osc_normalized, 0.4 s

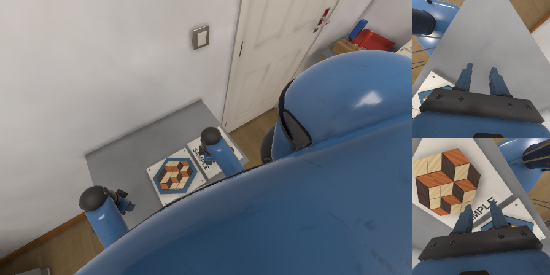R 299 -203 66, 0 1 -100, -82 57 1, 40. L 327 211 66, 0 0 -100, 87 50 0, 40. Base. Camera 83 -36 809, 38 -26 -89, -57 -82 0

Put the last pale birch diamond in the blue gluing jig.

[0.040, -0.303, 0.001, -0.002, -0.002, -0.022, 0.14, 0.000, 0.000, 0.000, 0.000, 0.000, 0.000, 0.14, 0.000, 0.000, 0.000]
